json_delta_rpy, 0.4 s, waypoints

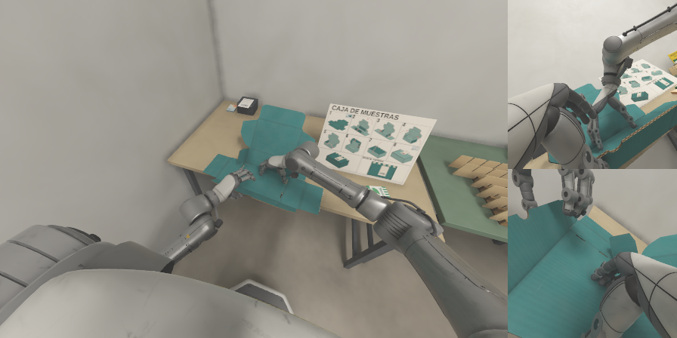R 622 109 798, 1 2 -100, 18 98 2, 98, tips 9 -6 134, 25 108 135, 5 109 135, -11 109 131. L 495 185 860, 62 -41 -67, -65 21 -73, 66, tips 11 -6 134, 25 -88 135, 7 -88 135, -11 -89 131. Base. Camera 123 27 1438, 62 22 -76, 33 -94 0

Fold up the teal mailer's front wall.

{"right": {"position": {"x": -1.1, "y": -2.3, "z": -12.3}, "rotation": {"roll": -1.6, "pitch": 0.8, "yaw": -0.2}, "thumb": {"thumb_x": 0.1, "thumb_y": 0.1, "thumb_z": 0.4}, "index": {"index_x": 0.0, "index_y": 0.2, "index_z": 0.0}, "middle": {"middle_x": -0.7, "middle_y": 4.1, "middle_z": 0.4}}, "left": {"position": {"x": 66.4, "y": 11.1, "z": 9.4}, "rotation": {"roll": 2.3, "pitch": 6.1, "yaw": 14.7}, "grip": 0.52, "thumb": {"thumb_x": 2.0, "thumb_y": -13.3, "thumb_z": -0.1}, "index": {"index_x": -0.3, "index_y": 0.3, "index_z": 0.0}, "middle": {"middle_x": 0.0, "middle_y": 0.0, "middle_z": -0.3}, "ring": {"ring_x": 0.0, "ring_y": -0.1, "ring_z": 0.0}}, "base": {"forward": -0.9, "left": -0.1, "turn_left": 0.0}}
